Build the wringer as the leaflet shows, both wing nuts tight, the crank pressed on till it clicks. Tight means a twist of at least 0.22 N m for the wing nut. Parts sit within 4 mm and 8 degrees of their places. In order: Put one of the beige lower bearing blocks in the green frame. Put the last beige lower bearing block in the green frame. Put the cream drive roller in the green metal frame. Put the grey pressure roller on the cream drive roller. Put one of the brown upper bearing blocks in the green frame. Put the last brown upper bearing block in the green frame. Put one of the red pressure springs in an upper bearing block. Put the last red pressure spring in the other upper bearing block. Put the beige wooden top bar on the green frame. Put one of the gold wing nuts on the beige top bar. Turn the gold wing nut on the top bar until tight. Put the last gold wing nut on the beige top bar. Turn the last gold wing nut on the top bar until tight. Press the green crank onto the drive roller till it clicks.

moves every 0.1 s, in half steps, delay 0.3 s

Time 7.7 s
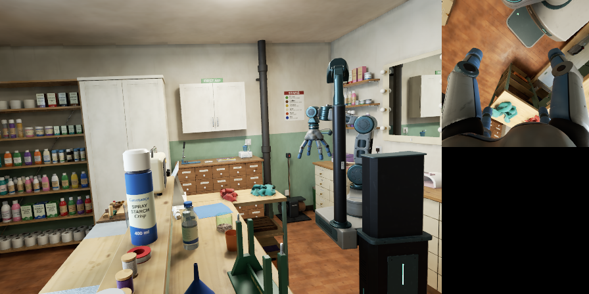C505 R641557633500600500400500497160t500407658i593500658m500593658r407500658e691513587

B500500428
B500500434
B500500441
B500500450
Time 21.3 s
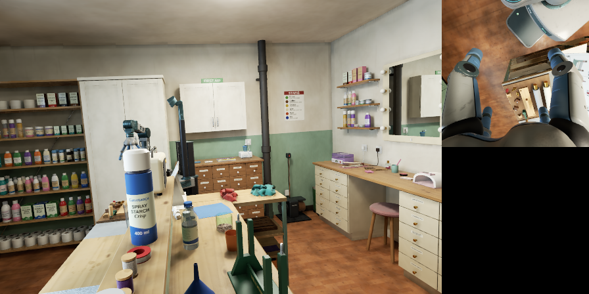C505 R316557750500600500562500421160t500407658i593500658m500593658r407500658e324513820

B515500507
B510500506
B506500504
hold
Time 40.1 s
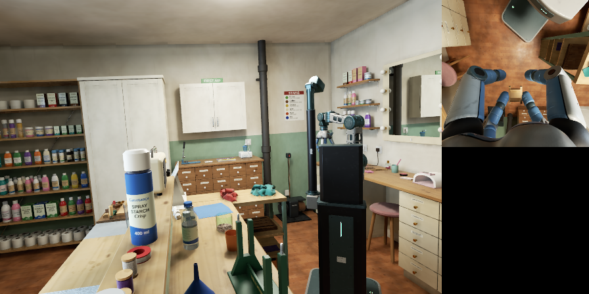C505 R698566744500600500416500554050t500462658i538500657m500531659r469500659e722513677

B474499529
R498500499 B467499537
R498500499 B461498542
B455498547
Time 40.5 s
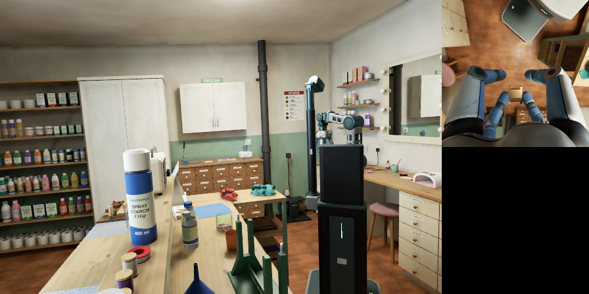C505 R694566740500600500415500553050t500462658i538500657m500531659r469500659e719513673

B450497552
B445497556
B440496560
B436496563
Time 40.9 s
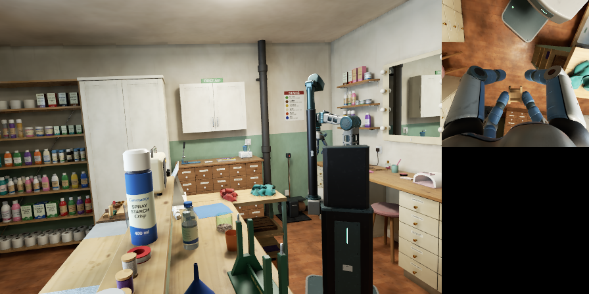C505 R675566725500600500409500542050t500462658i538500657m500531659r469500659e708513662

B433495566
R500500500 B431495567
B429495568
B428495568
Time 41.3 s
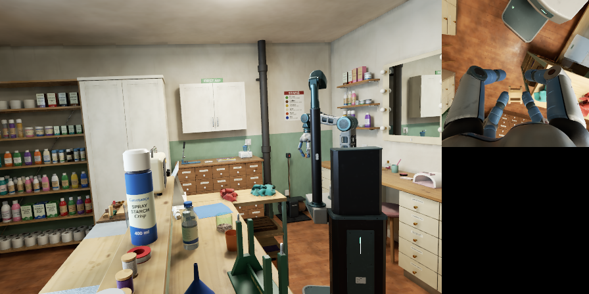C505 R650566699500600500403500525050t500462658i538500657m500531659r469500659e694513643

R501498498 B428494570
B428494569
B429495566
B431495563
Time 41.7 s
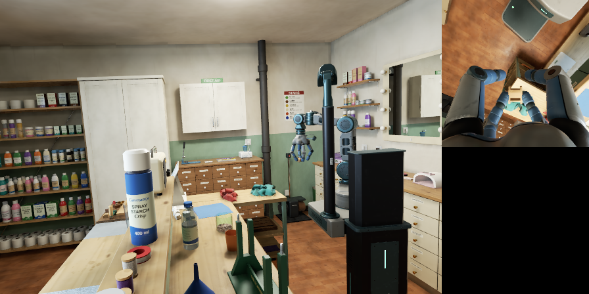C505 R627566662500600500400500504050t500462658i538500657m500531659r469500659e682513616

B433495563
B436496561
B440496556
B444496553
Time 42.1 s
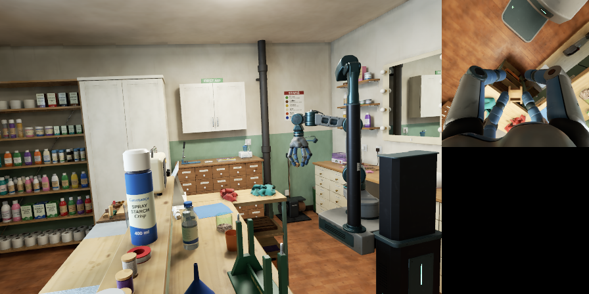C505 R613566621500600500401500483050t500462658i538500657m500531659r469500659e676513588

B449497548
B454497542
R501500504 B460498537
B466498531
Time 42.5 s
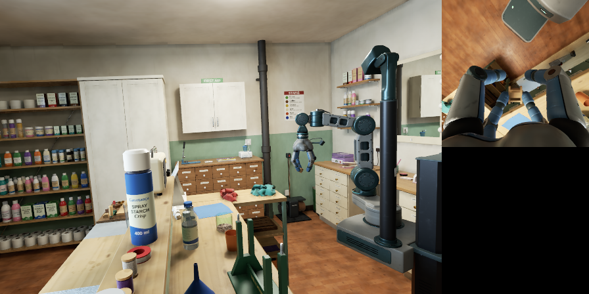C505 R607566583500600500406500466050t500462658i538500657m500531659r469500659e675513563

B473498524
B479499518
R501502503 B486499509
B493499504
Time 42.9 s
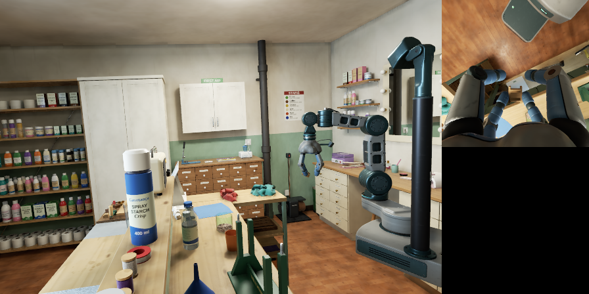C505 R608566558500600500411500454050t500462658i538500657m500531659r469500659e678513546

hold
hold
hold
hold
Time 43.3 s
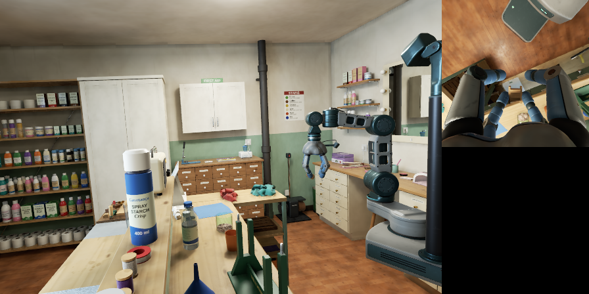C505 R610566550500600500413500451050t500462658i538500657m500531659r469500659e680513540

hold
hold
hold
hold
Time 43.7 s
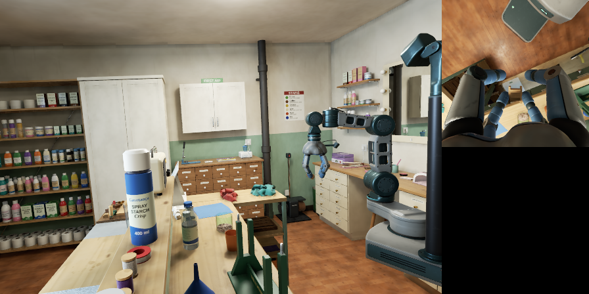C505 R609566550500600500413500451050t500462658i538500657m500531659r469500659e680513540

R498500499 B500500500
R489500494499506502500
R480500491500512506500
R472500489501514509500
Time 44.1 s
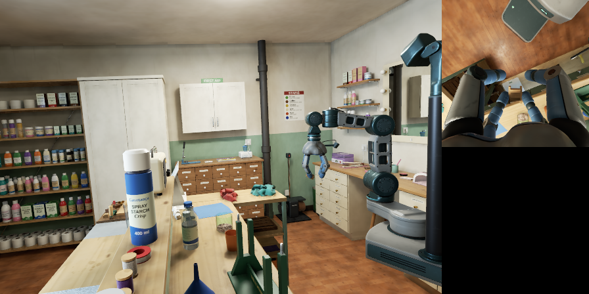C505 R609566550500600500413500451050t500462658i538500657m500531659r469500659e680513540

R475502487501516511500e497504508
R475502485499516510500e501504509
R480500485498516512500
R472498482497516514500
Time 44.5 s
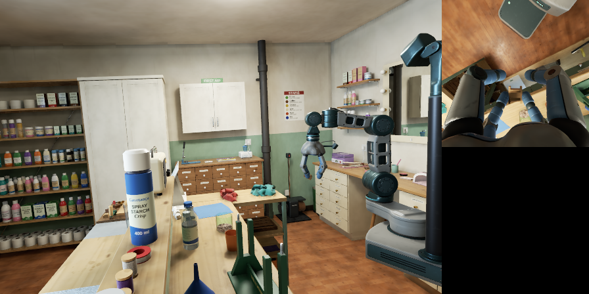C505 R605566548496600500410497457050t500462658i538500657m500531659r469500659e678513540

R451502471494528523500
R428502457489544534500
R414502442482554534500
R413504433475558530500
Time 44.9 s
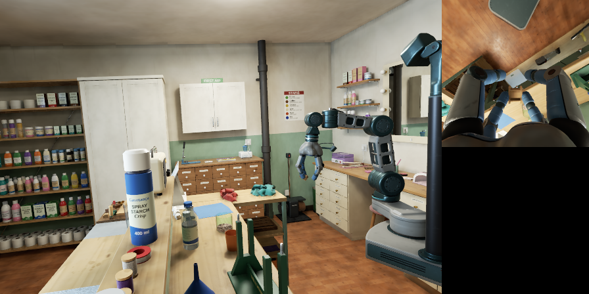C505 R600567545488599501406489468050t500462658i538500657m500531659r469500659e678513541

R424504426471560524500
R434502421466562518500
R437504416462562513500
R436504415458562511500
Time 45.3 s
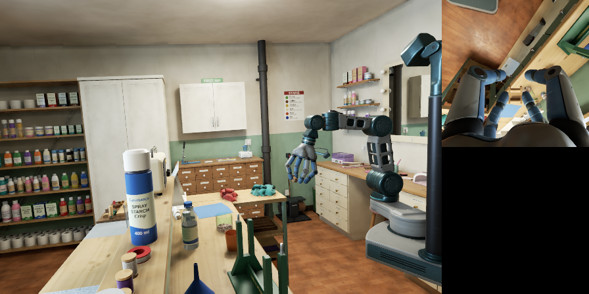C505 R583567534467594498406467506050t500462658i538500657m500531659r469500659e676513539

R429504417460562506500
R423502422461560497500
R415504425465558492500
R415504427466558493500
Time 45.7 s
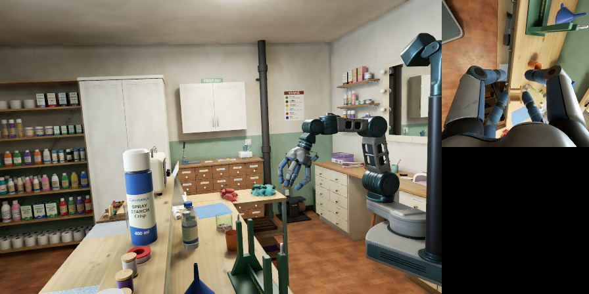C505 R568568517455589492423467555050t500462658i538500657m500531659r469500659e668514537

R415504427466558493500
R415502427468558494500
R414504429469558492500
R415504427471560492500
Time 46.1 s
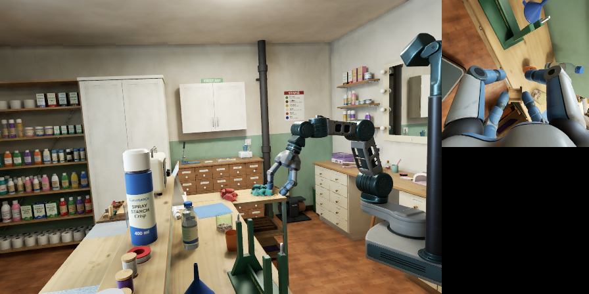C505 R551569500455589489454488588050t500462658i538500657m500531659r469500659e649517530

R415504427472560490500
R415502427473560491500
R423504434477554492500
R435504442480548496500
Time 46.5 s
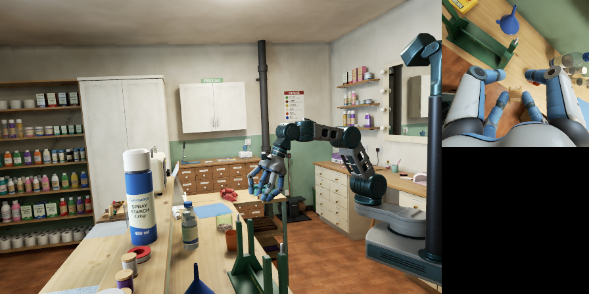C505 R533569485456589488496512599050t500462658i538500657m500531659r469500659e628523518

R453502459486536497500
R469500473489522501500
R485500489495510503500
R496500499
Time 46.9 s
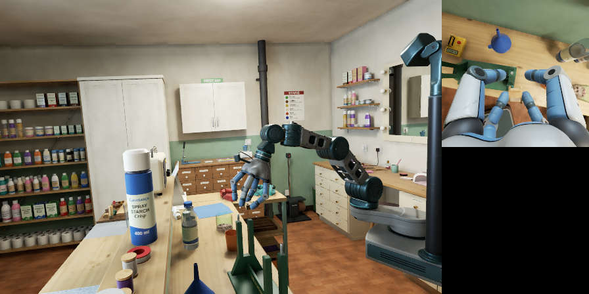C505 R517570471458590489536527589050t500462658i538500657m500531659r469500659e609532502

hold
hold
hold
R501500504500502500500
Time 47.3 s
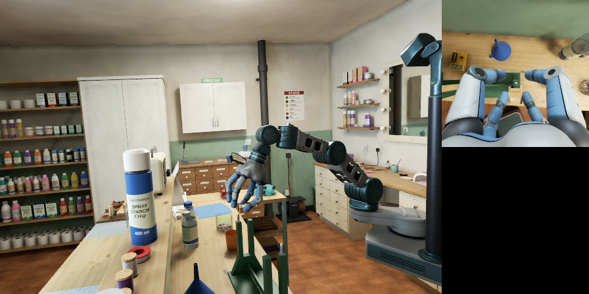C505 R513570468457590489545531584050t500462658i538500657m500531659r469500659e605534498

R501506504
R501514504
R501524503
R500528500
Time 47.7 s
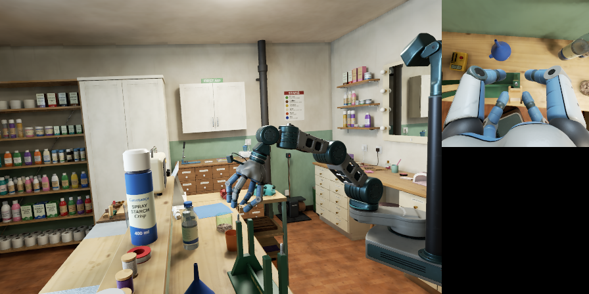C505 R513570468456589490545531584050t500462658i538500657m500531659r469500659e605534498

R500528500
R502526501
R502524501e500514506
R500524500
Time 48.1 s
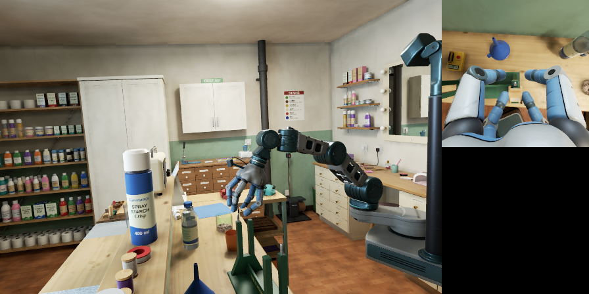C505 R513575468457589490545531583050t500462658i538500657m500531659r469500659e606535499

R500530500499500504500
R502532501497500508500
R503530503494500517500
R506528502494500525500
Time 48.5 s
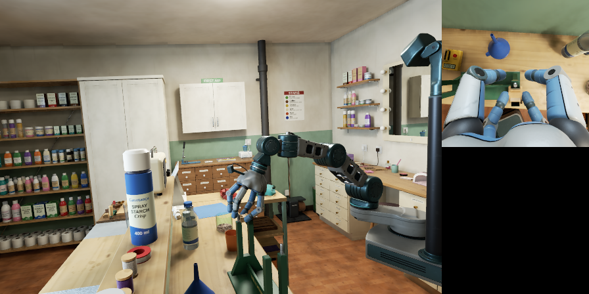C505 R513580468456589490545531583050t500462658i538500657m500531659r469500659e606537501

R509522503491500533500
R510520501490500537500
R510522501490500537500
R510526501491498533500
